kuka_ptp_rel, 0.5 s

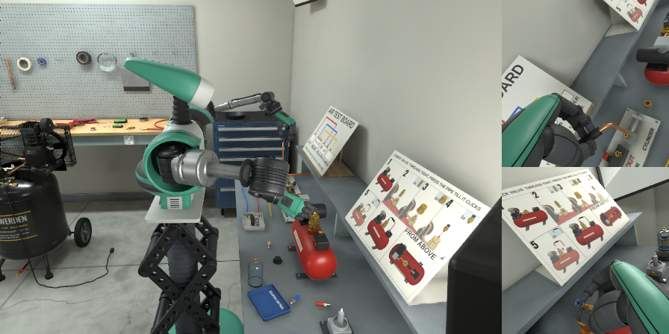R joints 98 31 -125 126 -164 99 13, 477 -93 238, 78 33 -52, 42 -90 6, 1, tips 15 36 124, 16 58 125, 7 45 64, -10 42 57, -22 42 52. L joints 78 88 -60 110 100 -68 -7, 443 351 372, 1 0 -100, -87 50 -1, 8, tips 15 -35 124, 24 -58 125, 6 -58 125, -10 -43 56, -22 -42 51. Torso joints 368. Base. Camera 184 -1119 818, 6 93 -37, 100 -6 0

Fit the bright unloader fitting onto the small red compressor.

R: PTP_REL {A1 0.27, A2 -0.81, A3 -1.10, A4 -0.54, A5 0.15, A6 -0.35, A7 1.14}
R: GRIP(0.0)
R: SET_middle({middle_x 0.0, middle_y 0.0, middle_z 1.4})
L: PTP_REL {A1 0.05, A2 -0.11, A3 0.03, A4 -0.05, A5 -0.06, A6 -0.10, A7 0.06}
L: GRIP(0.0)
